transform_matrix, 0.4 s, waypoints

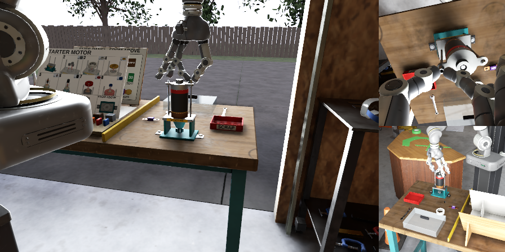R 523 -95 208, 0 0 -100, -13 99 0, 4, tips 0 -15 175, 30 102 174, 0 12 177, -30 94 176. Base. Camera -167 -529 329, 79 50 -34, 54 -84 1
matrix: -0.991 -0.131 0.002 0.523 -0.131 0.991 0.001 -0.095 -0.002 0.001 -1.000 0.208; gripper: 0.004; thumb: 0.000 -0.015 0.175; index: 0.030 0.102 0.174; middle: 0.000 0.012 0.177; ring: -0.030 0.094 0.176
base: 0.000 0.000 0.000

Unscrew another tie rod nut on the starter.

matrix: -0.921 -0.390 0.002 0.523 -0.390 0.921 0.002 -0.096 -0.003 0.001 -1.000 0.210; gripper: 0.005; thumb: 0.000 -0.016 0.175; middle: 0.000 0.013 0.177
